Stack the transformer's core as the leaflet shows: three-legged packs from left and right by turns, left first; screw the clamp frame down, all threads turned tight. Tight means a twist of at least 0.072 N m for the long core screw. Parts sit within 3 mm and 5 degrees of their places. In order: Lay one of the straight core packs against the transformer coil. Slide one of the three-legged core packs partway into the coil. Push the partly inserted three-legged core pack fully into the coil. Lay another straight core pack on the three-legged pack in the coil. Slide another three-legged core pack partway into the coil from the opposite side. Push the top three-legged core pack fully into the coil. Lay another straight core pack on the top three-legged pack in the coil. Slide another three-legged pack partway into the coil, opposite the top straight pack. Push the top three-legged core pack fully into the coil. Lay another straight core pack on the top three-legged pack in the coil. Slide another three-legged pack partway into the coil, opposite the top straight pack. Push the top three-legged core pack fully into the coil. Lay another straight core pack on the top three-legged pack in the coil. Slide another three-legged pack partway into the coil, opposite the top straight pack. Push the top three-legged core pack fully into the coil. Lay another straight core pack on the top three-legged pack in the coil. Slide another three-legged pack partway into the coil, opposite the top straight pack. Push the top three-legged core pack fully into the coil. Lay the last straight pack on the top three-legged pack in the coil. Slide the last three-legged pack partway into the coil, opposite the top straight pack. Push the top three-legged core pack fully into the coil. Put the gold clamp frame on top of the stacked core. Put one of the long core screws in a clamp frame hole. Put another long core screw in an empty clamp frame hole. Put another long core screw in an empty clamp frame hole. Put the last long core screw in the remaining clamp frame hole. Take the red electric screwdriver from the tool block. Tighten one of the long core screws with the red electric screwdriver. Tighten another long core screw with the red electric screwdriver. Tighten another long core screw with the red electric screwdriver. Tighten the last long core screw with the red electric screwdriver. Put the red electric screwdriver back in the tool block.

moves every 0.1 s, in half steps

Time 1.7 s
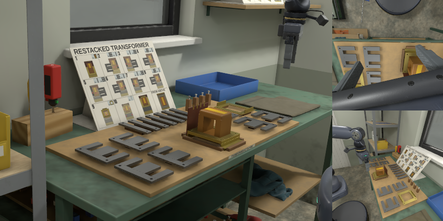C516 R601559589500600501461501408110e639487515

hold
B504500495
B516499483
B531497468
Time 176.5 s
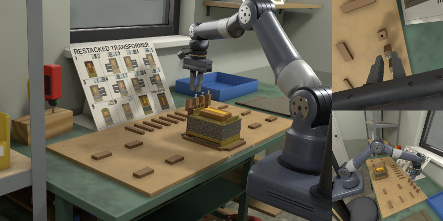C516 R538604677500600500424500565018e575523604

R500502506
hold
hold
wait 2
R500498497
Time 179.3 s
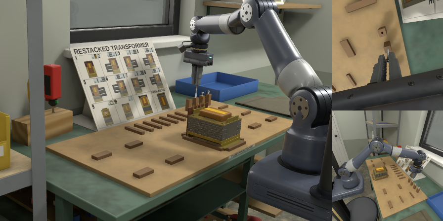C516 R538597677500600500424500565008e576521603

R502480499
R502492499
hold
hold
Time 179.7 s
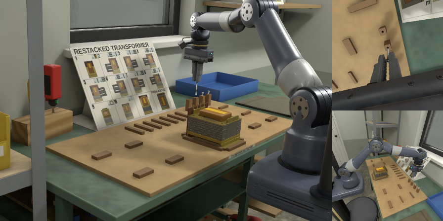C516 R538594677500600500424500565008e576520603

R505490472
R508480441
R511470417
R512470406
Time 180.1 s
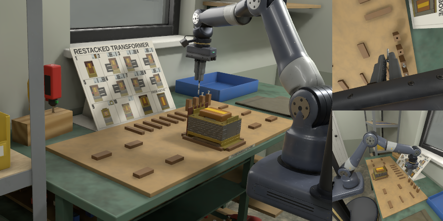C516 R540590663500600500424499565008e579511594

R512468403
R511468402
R511468402
R510468400
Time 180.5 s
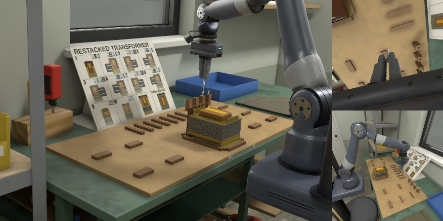C516 R541583642500600501424499565008e585498577

R511472402
R511474402
R509480399
R506488398
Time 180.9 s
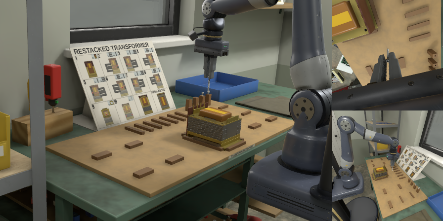C516 R543579620500600501424499565008e593491560

R506496398
R506500398
R504504400
R501506399
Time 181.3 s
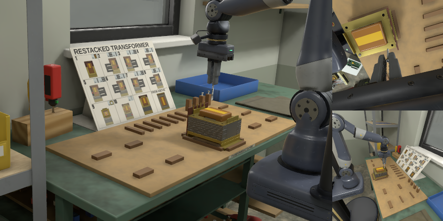C516 R544579597500600501424499565008e601488547

R502504397
R504502400
R510506403
R516510411
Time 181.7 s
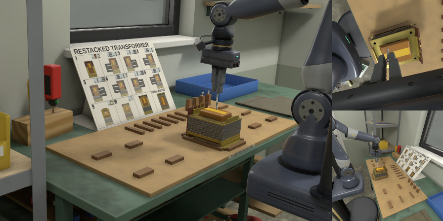C516 R545581575499600501424499565008e612487538

R524520438
R528526471
R518516493
hold
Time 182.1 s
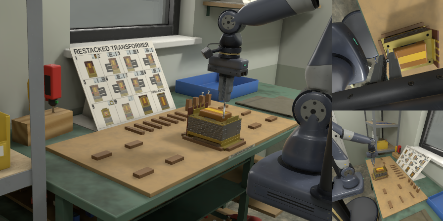C516 R549585569499600501424499565008e618488536

R500500500
hold
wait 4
R501502504
hold
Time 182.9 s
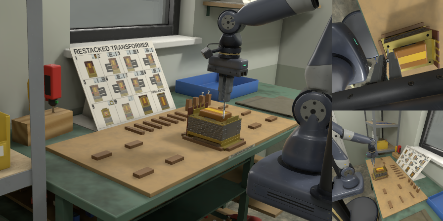C516 R549585569499600500424499565008e617488536

hold
hold
R500510500
R497520500
R498520501
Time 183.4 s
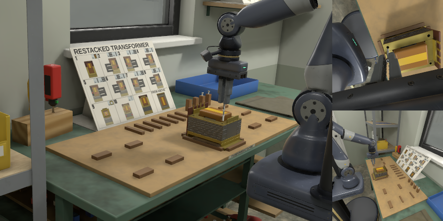C516 R549587569499600500424499565008e616488537

R500514500
R501516502
R501520502
R501514502
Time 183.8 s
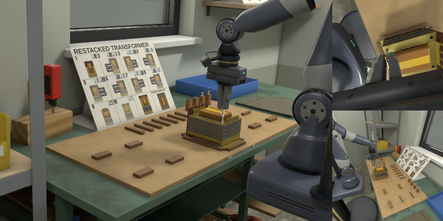C516 R549591569499600500424499565008e613487538

hold
hold
R501516502
R501534502
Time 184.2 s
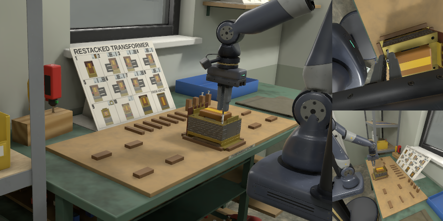C516 R549593569499600500424499565008e612487538

R500540500
R500538500
R503530500
R503518500
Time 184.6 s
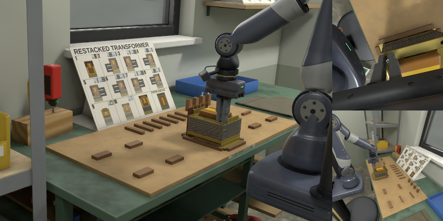C516 R549602569499600500424499565008e606487541

hold
hold
R501500502501500502510
hold
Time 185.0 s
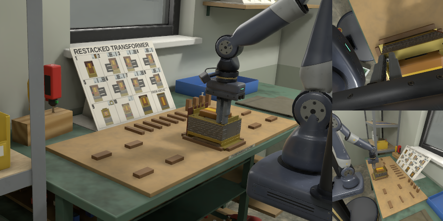C516 R549602569499600501424499565013e606487541

hold
hold
R500496500
R501476502498498501500
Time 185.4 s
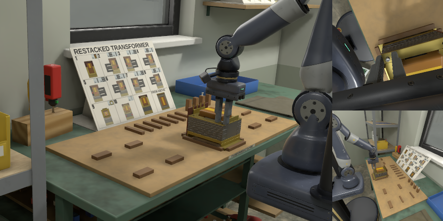C516 R549602569499600501424499565019e606487541

R502454509498494501500
R503454531500482500500
R504468554500468500500
R504484576500462500500
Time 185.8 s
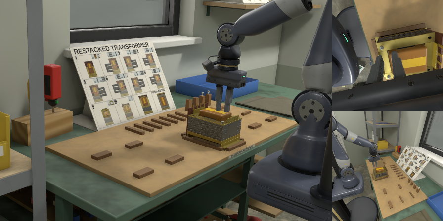C516 R550594575498600500416499554019e610487539

R504496591502462499500
R503502600502462499500
R501504604500462500500
R499502608500460500500
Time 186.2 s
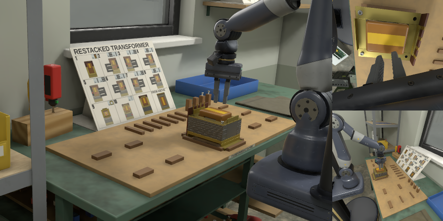C516 R550593597499600499404499527019e601488548

R498498606502462499500
R495498606503462500500
R494500605503462500500
R494502605503462500500
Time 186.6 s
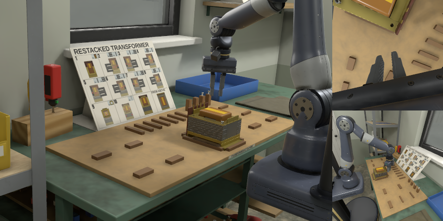C516 R550593620499600499400499498019e593491562

R495506606500460500500
R494512607500460500500
R493516606503462500500
R493516606503462500500
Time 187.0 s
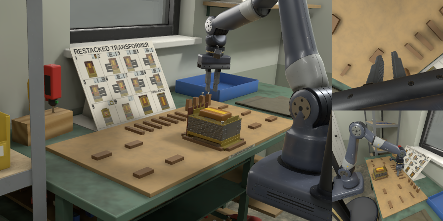C516 R548595644500600499405499468019e586499578

R493516606503462500500
R491518604501462502500
R493518603501462502500
R493522603503462500500
